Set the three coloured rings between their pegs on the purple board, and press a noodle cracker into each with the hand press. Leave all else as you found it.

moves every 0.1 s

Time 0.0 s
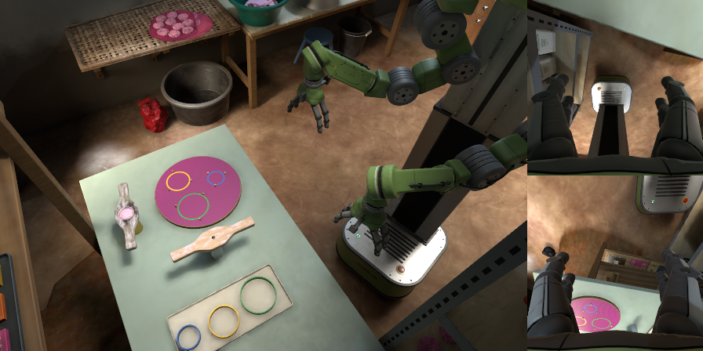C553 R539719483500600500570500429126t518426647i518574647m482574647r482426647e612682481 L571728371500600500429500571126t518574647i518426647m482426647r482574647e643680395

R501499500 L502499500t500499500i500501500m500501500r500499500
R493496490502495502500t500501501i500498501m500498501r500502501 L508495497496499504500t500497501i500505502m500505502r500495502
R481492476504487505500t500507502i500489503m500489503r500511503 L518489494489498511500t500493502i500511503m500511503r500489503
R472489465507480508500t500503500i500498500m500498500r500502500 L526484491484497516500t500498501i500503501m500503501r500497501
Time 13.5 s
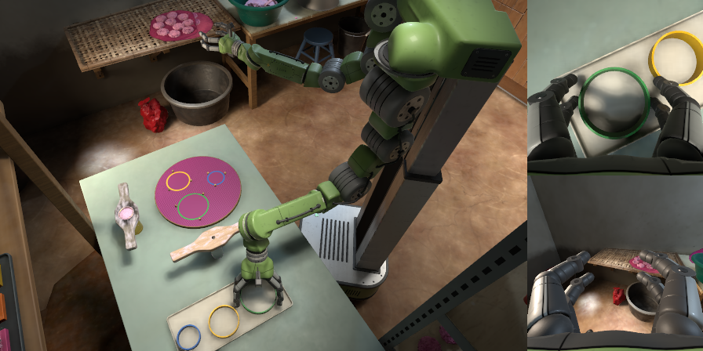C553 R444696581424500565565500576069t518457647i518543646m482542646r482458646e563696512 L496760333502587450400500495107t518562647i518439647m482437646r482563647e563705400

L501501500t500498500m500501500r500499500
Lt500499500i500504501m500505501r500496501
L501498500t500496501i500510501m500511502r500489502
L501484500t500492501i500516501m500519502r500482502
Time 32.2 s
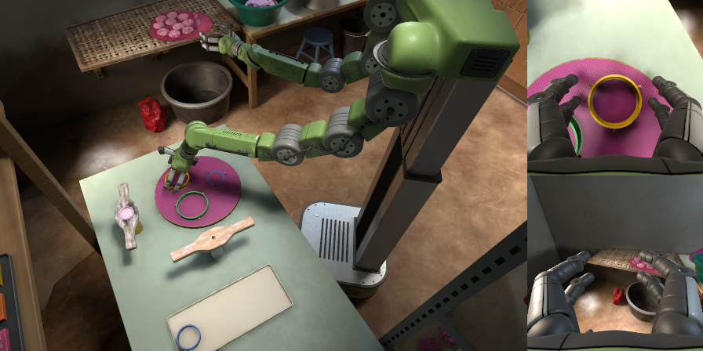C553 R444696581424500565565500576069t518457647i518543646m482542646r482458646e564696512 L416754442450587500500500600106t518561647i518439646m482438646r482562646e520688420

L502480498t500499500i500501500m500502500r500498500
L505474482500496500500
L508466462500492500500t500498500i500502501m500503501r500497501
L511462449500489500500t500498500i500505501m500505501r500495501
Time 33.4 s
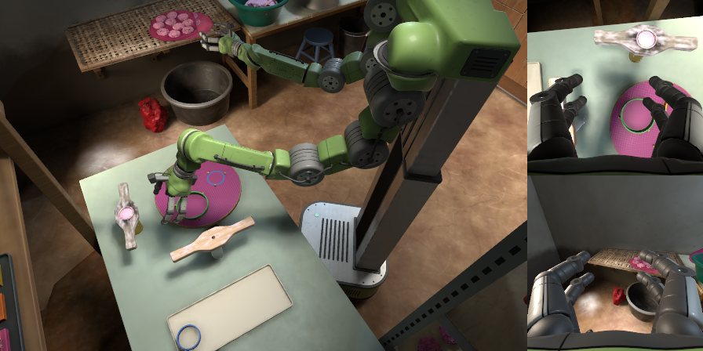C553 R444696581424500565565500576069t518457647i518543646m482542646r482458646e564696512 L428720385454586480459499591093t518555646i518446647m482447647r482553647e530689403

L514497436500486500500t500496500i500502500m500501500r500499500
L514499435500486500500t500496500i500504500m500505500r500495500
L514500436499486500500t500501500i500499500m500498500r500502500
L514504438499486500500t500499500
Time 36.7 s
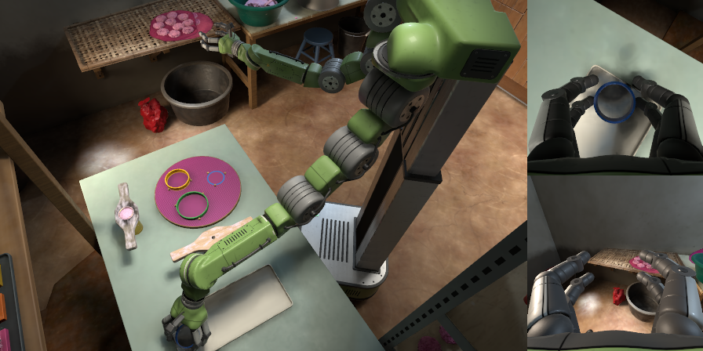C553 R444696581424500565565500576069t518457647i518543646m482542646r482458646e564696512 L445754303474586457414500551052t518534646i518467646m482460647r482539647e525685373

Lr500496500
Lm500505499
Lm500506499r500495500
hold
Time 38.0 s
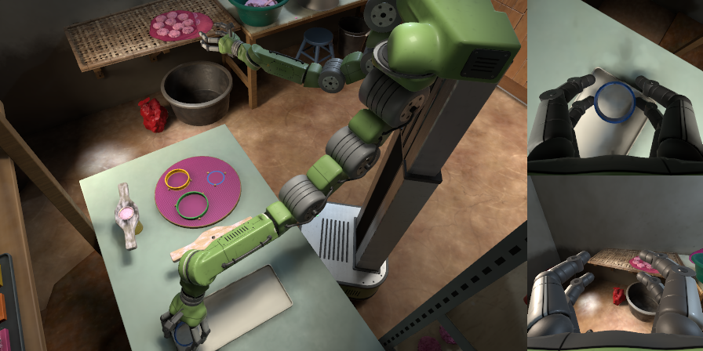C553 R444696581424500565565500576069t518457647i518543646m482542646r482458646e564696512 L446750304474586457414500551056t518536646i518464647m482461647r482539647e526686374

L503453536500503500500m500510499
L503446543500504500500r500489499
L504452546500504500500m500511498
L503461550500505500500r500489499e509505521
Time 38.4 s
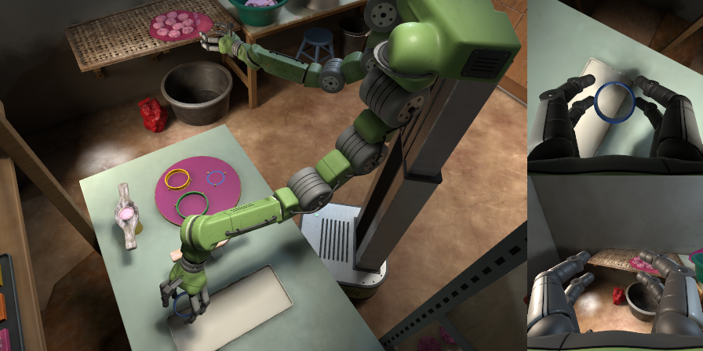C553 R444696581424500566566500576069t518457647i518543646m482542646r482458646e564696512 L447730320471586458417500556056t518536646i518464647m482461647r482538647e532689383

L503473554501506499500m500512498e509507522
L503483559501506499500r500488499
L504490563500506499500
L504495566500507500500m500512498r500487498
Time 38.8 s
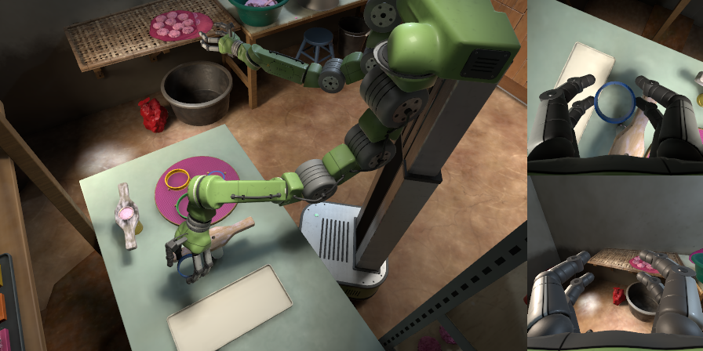C553 R444696581424500565565500576069t518457647i518543646m482542646r482458646e564696512 L447722344468586460422500563056t518536646i518464647m482462647r482539647e537692392

L504498568501507500500
L504499569501507500500m500513498r500486498
L504500569500507499500
L504500568500507499500m500514498r500486498
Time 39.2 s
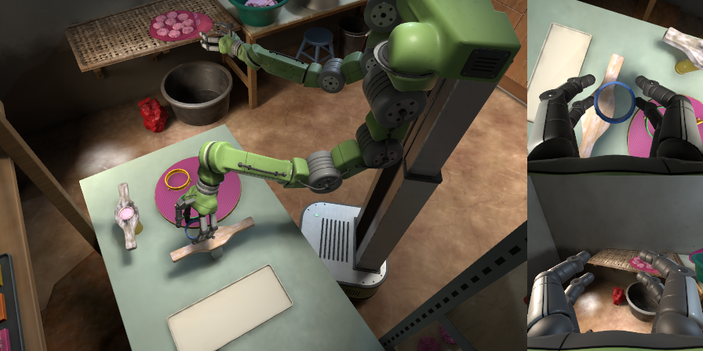C553 R444696581424500565565500576069t518457647i518543646m482542646r482458646e564696512 L449721372464586463429500570056t518536646i518464647m482462647r482538647e543695402

L504503567501507500500r500485498
L504506567501507500500
L504511564501507500500m500515498
L504516560501507500500
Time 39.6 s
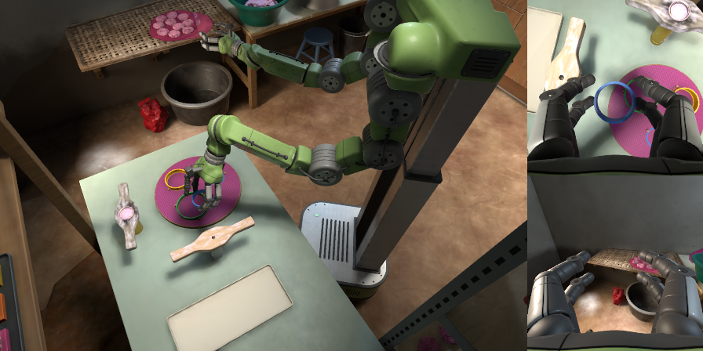C553 R444696581424500565565500576069t518457647i518543646m482542646r482458646e564696512 L450724400461586467436501577056t518536646i518464647m482462647r482538647e546696409

L503520555501506500500r500484497
L503525553501506500500m500516498
L503529553501506500500
L503530551501505500500r500484497
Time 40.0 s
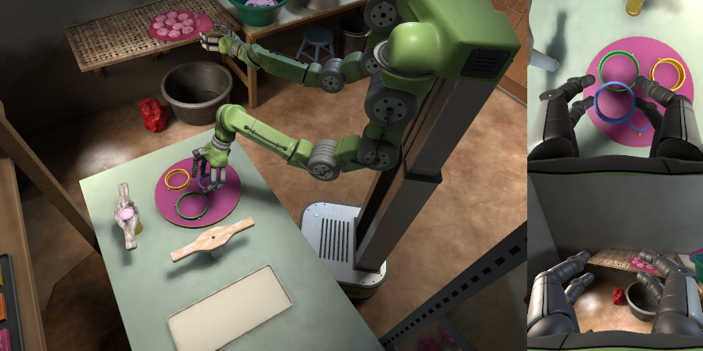C553 R444696581424500565565500576069t518457647i518543646m482542646r482458646e564696512 L450734423459586471443501582056t518536646i518464647m482461647r482538647e547698415

L504531551501505500500m500517497r500483497
L504531551501506500500
L503527544501505500500m500518497
L502515524
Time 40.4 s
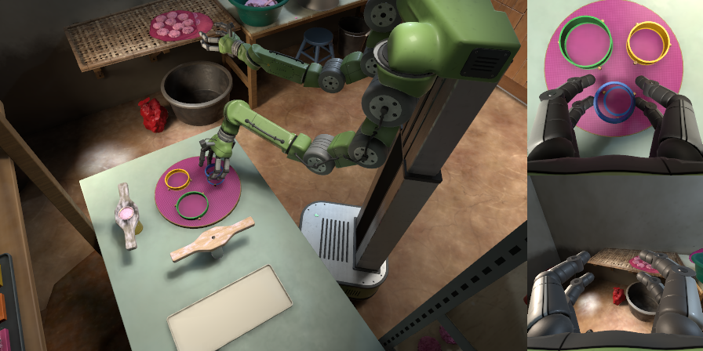C553 R444696581424500565565500576069t518457647i518543646m482542646r482458646e564696512 L451747444457586473448501586057t518536646i518464647m482461647r482538646e545698421

hold
L501499499501501500500m500519497r500482497
hold
hold
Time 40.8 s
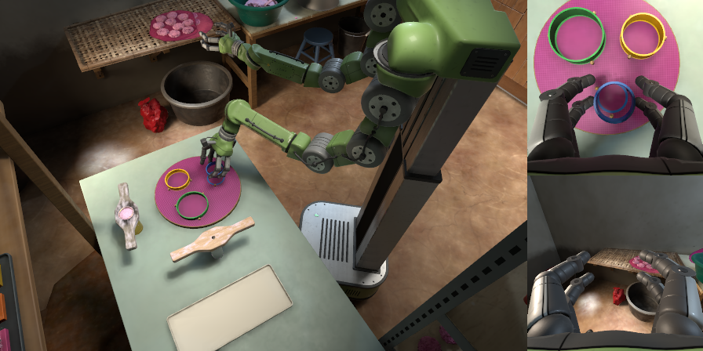C553 R444696581424500565565500576069t518457647i518543646m482542646r482458646e564696512 L452748446457587474449500586057t518536646i518464647m482461647r482538647e545698422

Lm500520497
hold
L500500498r500481497
Lm500521496
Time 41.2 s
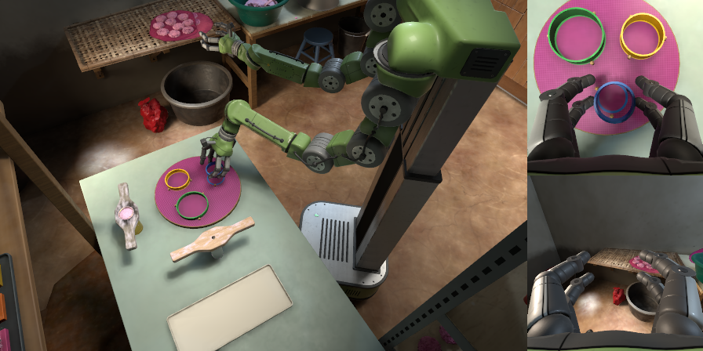C553 R444696581424500565565500576069t518457647i518543646m482542646r482458646e564696512 L451748445457587475449500586057t518536646i518464647m482462647r482538647e545698422

hold
hold
L501507497500500501500m500522496r500480497
L500515495
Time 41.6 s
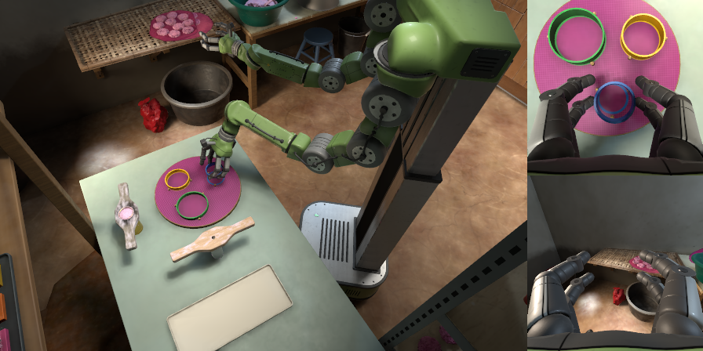C553 R444696581424500565565500576069t518457647i518543646m482542646r482458646e564696512 L451749445457586475449500586057t518536646i518464647m482462647r482538647e545699421

L501516496
L500510498r500479496
L501508499m500522495
L501507499r500478496
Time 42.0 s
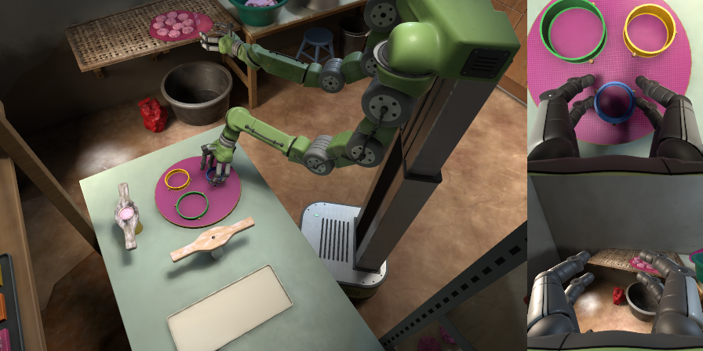C553 R444696581424500565565500576069t518457647i518543646m482542646r482458646e564696512 L451755444457586474449500586057t518536646i518464647m482462647r482538647e545700421

L502507500
L502507500t500504500i500497500m500519496r500481496
Lt500509500i500491500m500513498r500487498
L501502499t500513500i500487500m500508499r500494499
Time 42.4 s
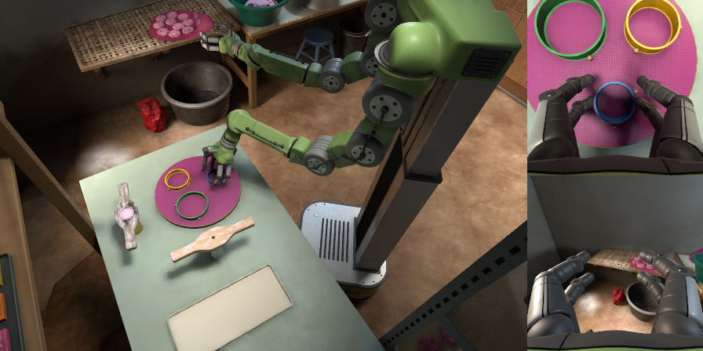C553 R444696581424500565565500576069t518457647i518543646m482542646r482458646e564696512 L452757444456586474449500586063t518540646i518461647m482462646r482538646e545700421

Lm500506500r500496500
Lm500504500r500497500
Lm500501500r500499500
Lm500499500r500501500
Lm500497500r500502500
Lm500496500r500503500
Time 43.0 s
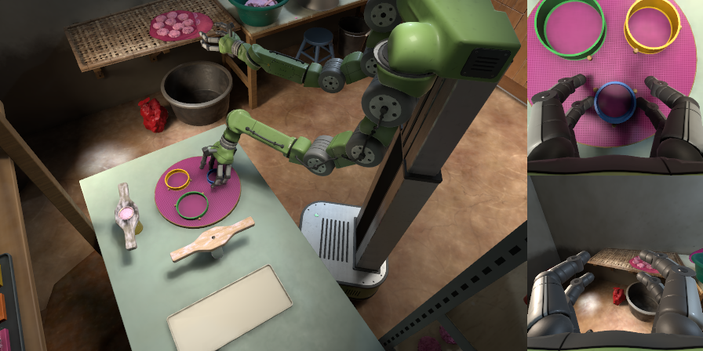C553 R444696581424500565565500576069t518457647i518543646m482542646r482458646e564696512 L452757444456586474449500586083t518550646i518451647m482460646r482541647e545700421

Lm500494500r500505500
Lm500493500r500506500
Lm500492500r500506500
Lm500493500r500506500
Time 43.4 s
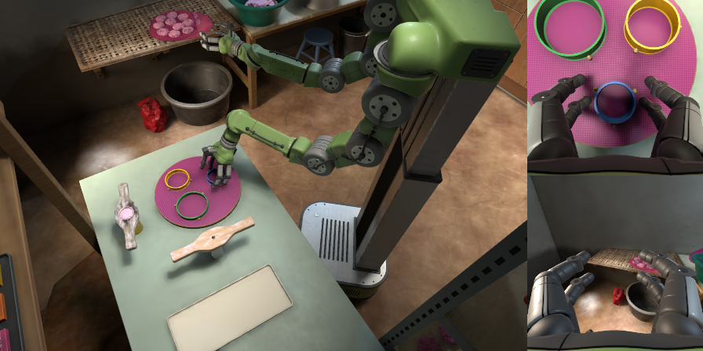C553 R444696581424500565565500576069t518457647i518543646m482542646r482458646e564696512 L452757444456586474449500586083t518550646i518451647m482453646r482547647e545700421

R501496499 L500498499m500494500r500505500
R501482499 L500492499m500495500
R501466499 L500485500m500498500r500501500
R501453499 L501481500m500501500
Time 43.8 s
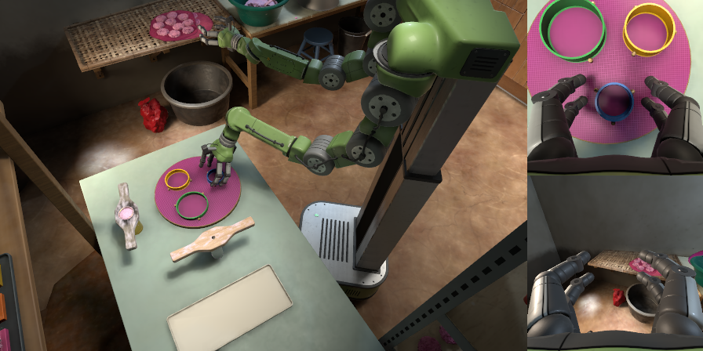C553 R444687581424500565565500576069t518457647i518543646m482542646r482458646e564693512 L451753444456586475449500586083t518550646i518451647m482449647r482550647e545700421

R502450499 L502479499r500499500
R502465499 L501471499
L500460499
L500450499
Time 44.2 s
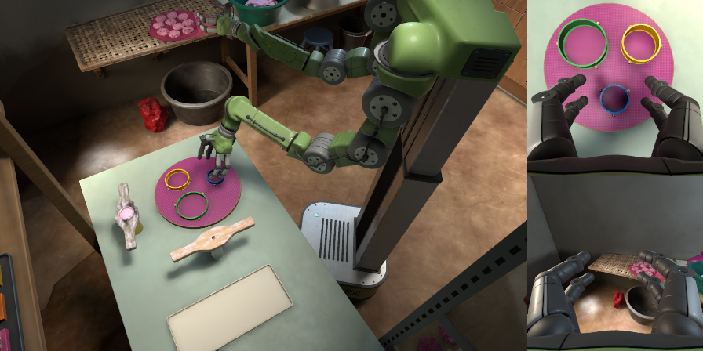C553 R444676581424500565565500576069t518457647i518543646m482542646r482458646e563686512 L452740444456586475449499586083t518550646i518451647m482450646r482550647e545698421

L500443500
L501439500
R501498499 L501437499
L501438499
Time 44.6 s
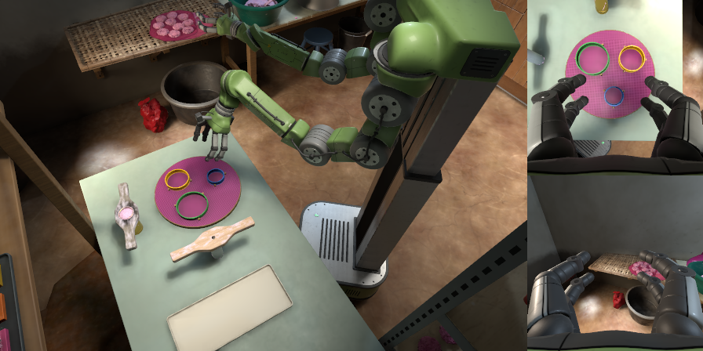C553 R444676581424500565565500576069t518457647i518543646m482542646r482458646e563686512 L452715444456586475450499586083t518550646i518451647m482450646r482550647e542691423

L500438499
L500437499
L501442499
L501462499
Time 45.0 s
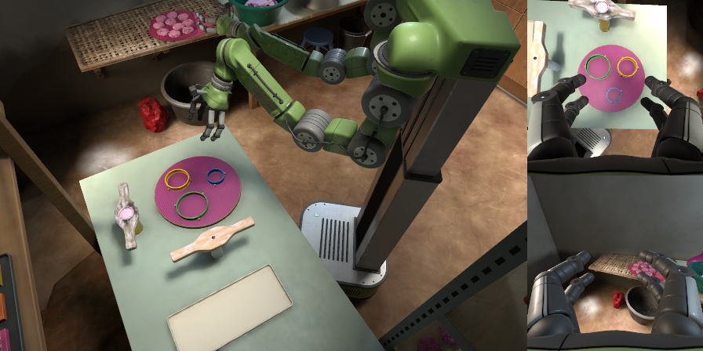C553 R444676581424500565565500576069t518457647i518543646m482542646r482458646e563686512 L451691444456586475449499586083t518550646i518451647m482450646r482550647e536679426

hold
L501498499
L501500499
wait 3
L502500499
hold
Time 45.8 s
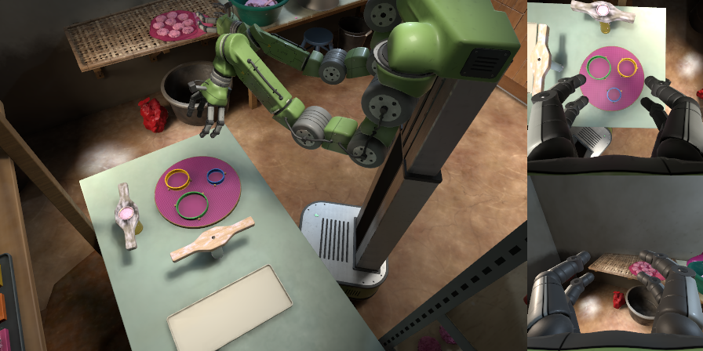C553 R444676581424500565565500576069t518457647i518543646m482542646r482458646e563686512 L452689444456586475449500586083t518550646i518451647m482450646r482550647e535676427

hold
L501500499
hold
B501498503
B503492512
B506483525
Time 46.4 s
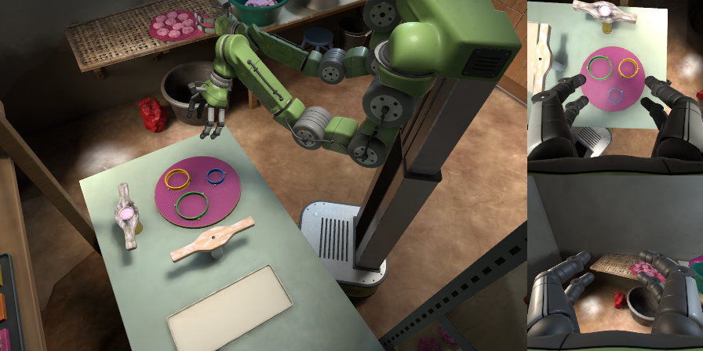C553 R441675579423500564564500577069t518457647i518543646m482542646r482458646e562686513 L452690442457586474447499585083t518550646i518451647m482450646r482550647e535677427

B510473538
B513465549
B516459559
B519454568
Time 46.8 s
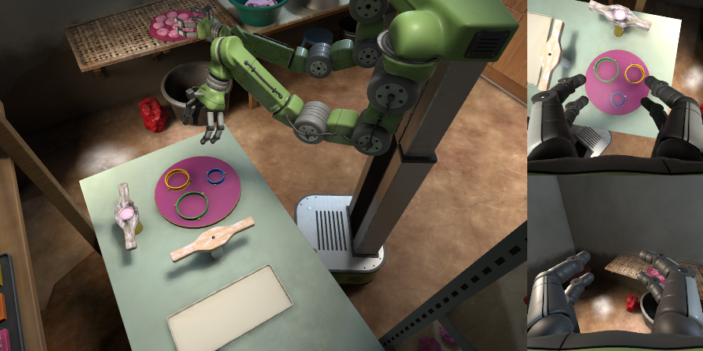C553 R420676570414500552552500586069t518457647i518543646m482542646r482458646e551686521 L451690436461586467435500576083t518550646i518451647m482450646r482550647e536677433

R501500500 B522449575
B523446579
B523446580
B523447578
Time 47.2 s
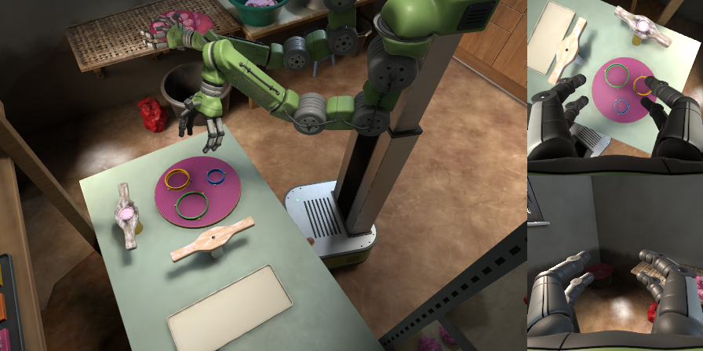C553 R390676549405500531531500595069t518457647i518543646m482542646r482458646e530686531 L451690426470586460420500560083t518550646i518451647m482450646r482550647e535677441

B522449575
B520452570
B517458563
B514464553
